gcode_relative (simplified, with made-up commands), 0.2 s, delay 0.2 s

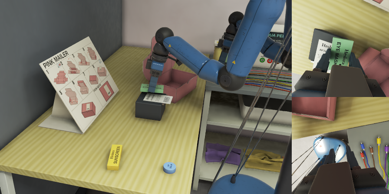R 339 -234 140, 14 17 -97, 32 -94 -12, 34. L 497 174 110, 16 9 -98, 47 -88 0, 54. Base. Camera -101 1185 617, 48 -77 -43, -84 -54 3

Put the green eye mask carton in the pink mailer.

T2 G91 G1 X1.6 Y-52.1 Z0.7 A0.4 B0.0 C-8.0 S53.5
